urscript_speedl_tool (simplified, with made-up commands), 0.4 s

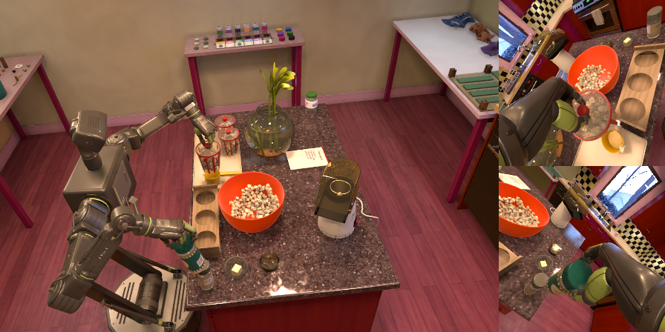R -292 1017 787, 21 98 0, 95 -20 25, 57, tips 15 10 124, 24 82 126, 6 82 126, -10 43 56, -22 41 51. L -259 1054 1335, 1 100 0, -81 0 59, 9, tips 13 -30 124, 16 -62 125, 6 -46 62, -10 -43 55, -22 -42 50. Base. Camera 2267, -5 66 75, 100 7 0

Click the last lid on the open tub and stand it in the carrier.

right: speedl(in_tool([-0.001, 0.000, 0.000, 0.00, 0.00, 0.00]), a=5)
right: rq_move(145)
right: set_thumb([0.000, 0.000, 0.000])
right: set_index([0.000, 0.000, 0.000])
right: set_middle([0.000, 0.000, 0.000])
right: set_ring([0.000, 0.000, 0.000])
right: set_little([0.000, 0.000, 0.000])
left: speedl(in_tool([0.216, -0.079, -0.015, 0.00, 0.01, 0.18]), a=5)
left: rq_move(255)
left: set_thumb([0.002, 0.003, 0.002])
left: set_index([0.001, -0.002, 0.002])
left: set_middle([0.000, 0.000, 0.000])
left: set_ring([0.000, 0.000, 0.000])
left: set_little([0.000, 0.000, 0.000])
set_base([0.000, 0.000, 0.000])
